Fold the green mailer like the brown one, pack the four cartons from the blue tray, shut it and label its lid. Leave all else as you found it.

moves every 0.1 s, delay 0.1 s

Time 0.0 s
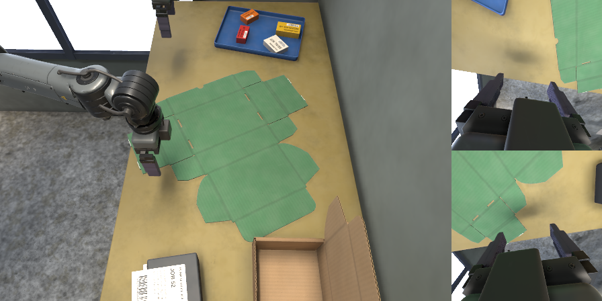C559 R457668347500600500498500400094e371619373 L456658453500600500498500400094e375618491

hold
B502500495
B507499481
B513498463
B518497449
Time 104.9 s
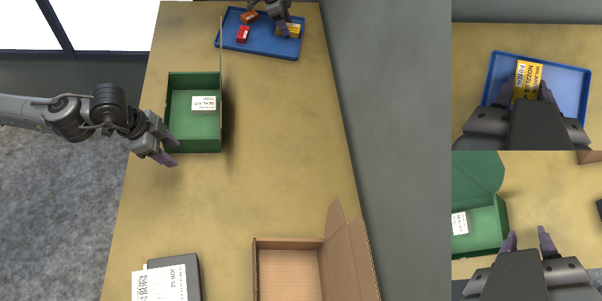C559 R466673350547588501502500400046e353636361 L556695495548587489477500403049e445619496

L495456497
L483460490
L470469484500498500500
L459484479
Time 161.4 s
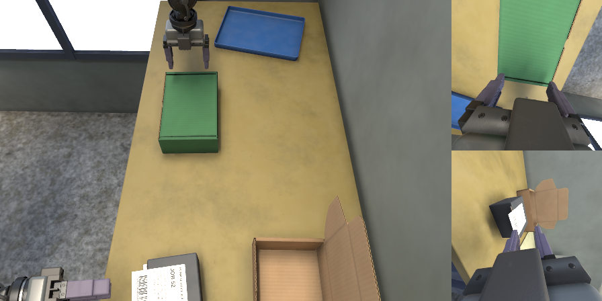C559 R442672272596524513524403504034e370583261 L472668420500600493400500499090e447562484

R515525500500499500500e500526510 L500500501500500500460
R517519500500499500500 L500500500
R520510501500499500500 L500500499500500500460
R520504502 L500500499500500500460
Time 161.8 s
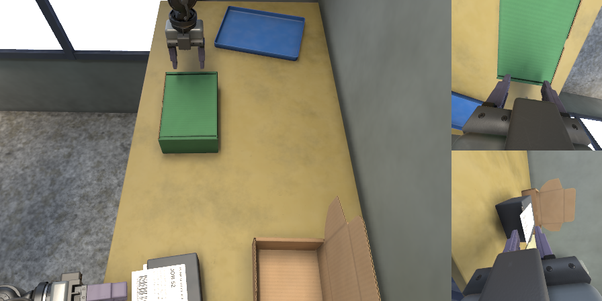C559 R448680272596524514524403504034e371591265 L472668421500600493400500499059e447562485

R512501501 L500500500500500500460
L500500500500500500460
L500500500500500500460
R500499500 L500500500500500500465
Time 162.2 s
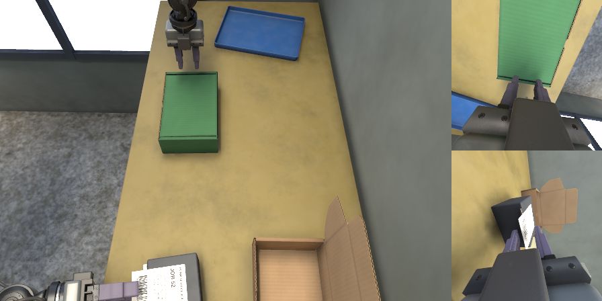C559 R452681272596524515524403504034e372592265 L472668420500600493400500499028e447562484

hold
hold
hold
hold
R500500500500500500466
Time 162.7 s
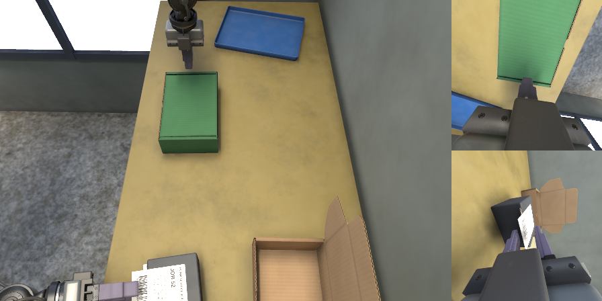C559 R452680273596524515524403504034e372592265 L472668420500600493400500499000e447562484

hold
hold
hold
hold
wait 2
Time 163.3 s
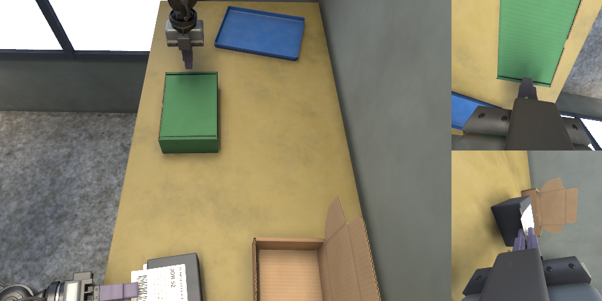C559 R452680272596524515524403504001e372592265 L472668420500600493400500499000e447562484

hold
R500500500
R500493500
R500484500
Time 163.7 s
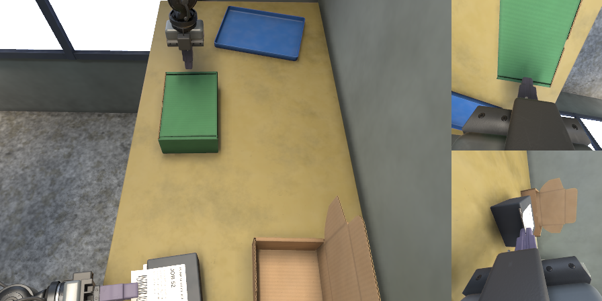C559 R452680273596524515524403504000e372592265 L472668420500600493400500499000e447562484

R500477500
R499473502
R501471513
R503473527500501500500
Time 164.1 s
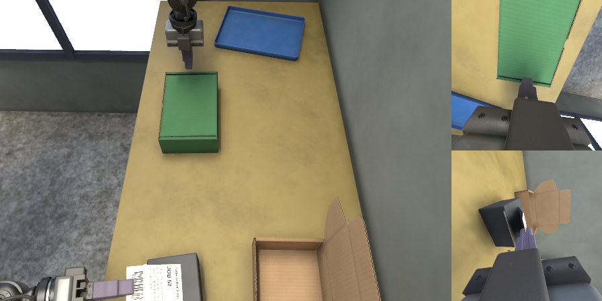C559 R452670273596524514524403504000e370583261 L472668420500600493400500499000e447562484

R505482541
R506493549500501500500
R506499553500502500500
R506500553e513519507
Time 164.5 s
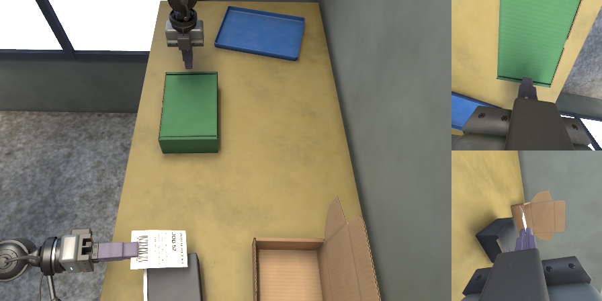C559 R455663292596525512524403504000e369578260 L472668420500600493400500499000e447562484

R506501553501501500500
R506500552501501500500
R505501553500501500500
R506501553500502500500
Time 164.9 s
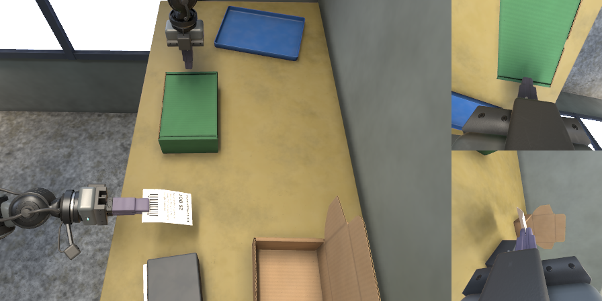C559 R457663315596525510525403502000e375588263 L472668420500600493400500499000e447562485

R506501553
R506500552500501500500
R505500552500502500500e504537528
R505500553e494541533
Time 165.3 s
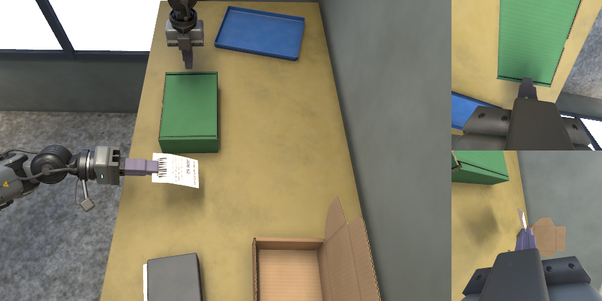C559 R460663341597525508525403502000e380606276 L472668420500600493400500499000e447562484

R505501553500502500500e491541536
R506501552e491540541
R506500552500501500500e490537545
R505501552500501501500e492533548
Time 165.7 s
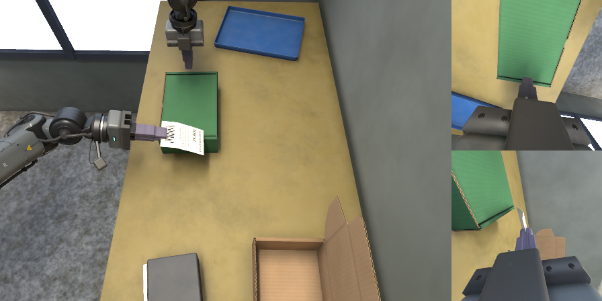C559 R462664361597525505525403501000e377620289 L472668420500600493400500499000e447562484

R505502552500502501500e492530551
R505503550e492526553
R503505545500501500500
R502507539500501500500e495514544
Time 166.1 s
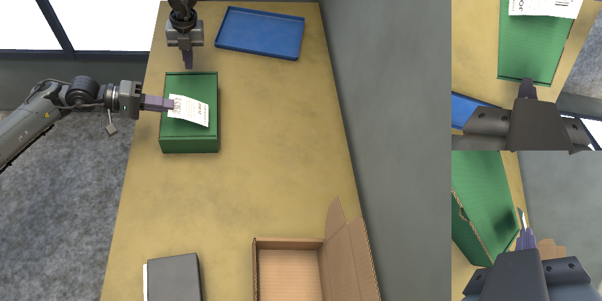C559 R464665384597526503526403501000e374633311 L472668421500600493400500499000e447562484

R501508533500501500500e491511539
R499508527e494507530
R499505515e498503516
hold
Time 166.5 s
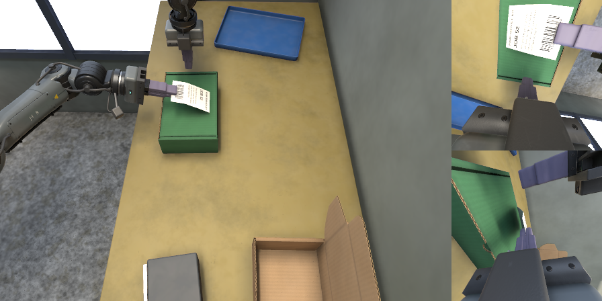C559 R465668397597526502526403501000e371638328 L472668421500600493400500499000e447562484

hold
R500500500
R500501501 L501500499
R498507500 L505502489
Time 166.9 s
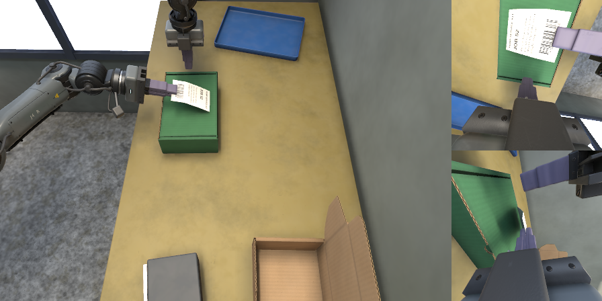C559 R465668397597526502526403501000e371638329 L472668420500600493400500499000e447562484

R496513499 L509504478
R495516499 L512505468
R496516500 L515506464
R496515500 L515508465e502505459
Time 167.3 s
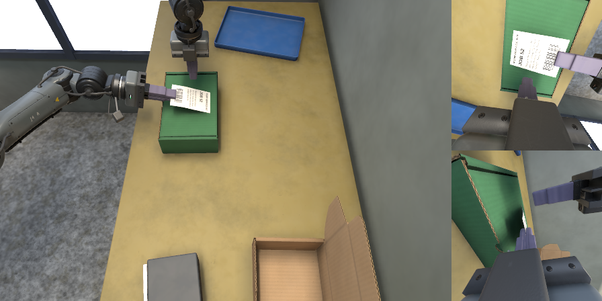C559 R463674397597526502526403501000e370639330 L476670410500600493400500499000e449564475

R497513499 L513510469e500507462
R498508500 L509513478
L505517488
L502519496
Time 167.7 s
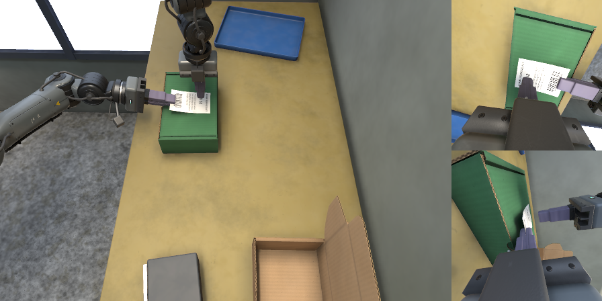C559 R462678397597526502526403501000e369639331 L481675398500600493400500499000e449568459

L500520499
L498517502
L497512503
L497509503
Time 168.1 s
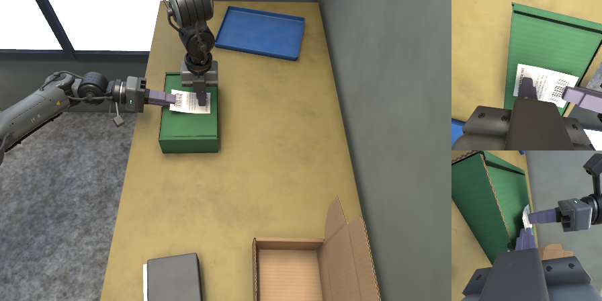C559 R462678397597526502526403501000e369639331 L481681398500600493400500499000e448573456

hold
hold
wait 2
R498500501
hold
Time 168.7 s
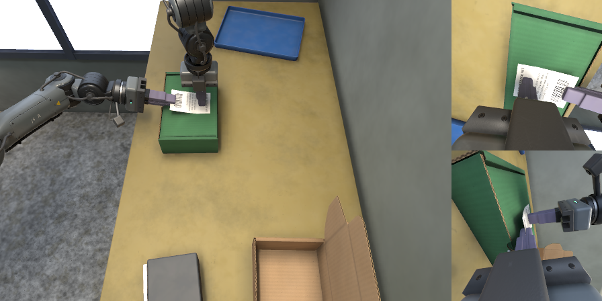C559 R462678397597526502526403501000e369639331 L481681398501600493400500499000e448573456

hold
R498499501500500500512
R498498501
R497498501
R497498501
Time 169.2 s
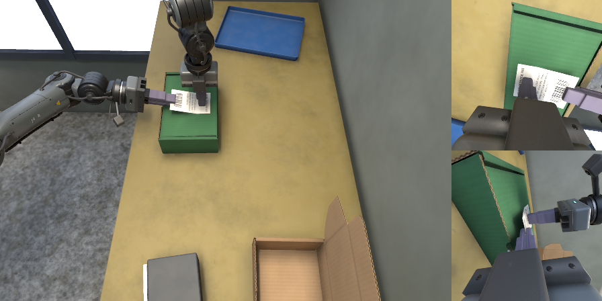C559 R462678397597525502525403501000e369639331 L481681398500600493400500499000e448573456

R495498501
R493499500
R488500499
R481499499
